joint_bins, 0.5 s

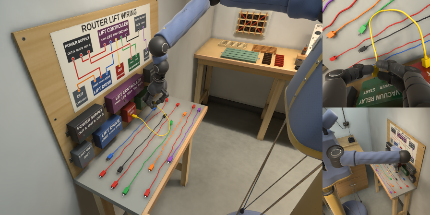R joints 91 31 -116 104 -69 -19 107, 755 -177 109, 20 -13 -97, 56 83 0, 5, tips 0 -17 160, 15 8 162, -15 13 161. Torso joints 870. Base. Camera 335 681 768, 33 -74 -58, -91 -40 0

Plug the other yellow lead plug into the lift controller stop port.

144 113 137 137 127 140 80 0 128 132 124 128 126 126 128 125 126 128 128 128 128
